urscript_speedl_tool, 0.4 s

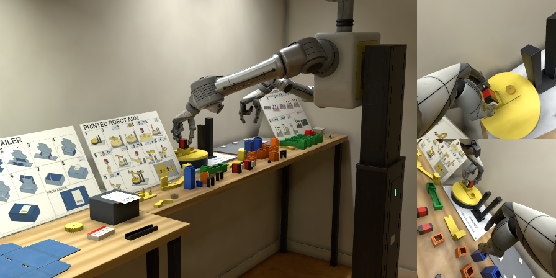R 186 412 2493, 0 100 0, -99 0 15, 20, tips 14 25 134, 17 76 135, 7 47 80, -11 43 71. L -106 475 2368, 2 100 0, 81 -2 -58, 45, tips 14 -21 134, 25 -81 135, 6 -82 135, -11 -47 60. Base. Camera 604, 0 20 98, 100 0 0

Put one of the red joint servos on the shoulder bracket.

speedl(in_tool([0.000, 0.000, 0.000, 0.00, 0.00, 0.00]), a=5) # right
rq_move(206) # right
set_thumb([0.000, 0.000, 0.000]) # right
set_index([0.000, 0.000, 0.000]) # right
set_middle([0.000, 0.000, 0.000]) # right
set_ring([0.000, 0.000, 0.000]) # right
speedl(in_tool([-0.002, 0.000, 0.020, 0.00, 0.00, 0.00]), a=5) # left
rq_move(182) # left
set_thumb([0.000, 0.000, 0.000]) # left
set_index([0.000, 0.000, 0.000]) # left
set_middle([0.000, 0.000, 0.000]) # left
set_ring([0.000, 0.000, 0.000]) # left
set_base([0.000, 0.000, 0.000])
